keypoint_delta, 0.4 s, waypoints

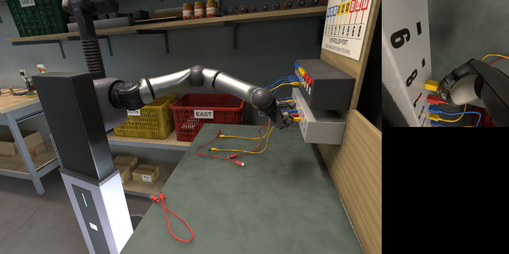R 378 335 813, 88 10 47, -14 99 4, 0, tips 11 36 102, 13 50 105, 6 37 56, -9 34 50. Base. Camera 521, -3 39 92, 100 7 0

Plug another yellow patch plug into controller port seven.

R502501500502489498500507499t502486503i500506500m500499503r500500504 B500500500
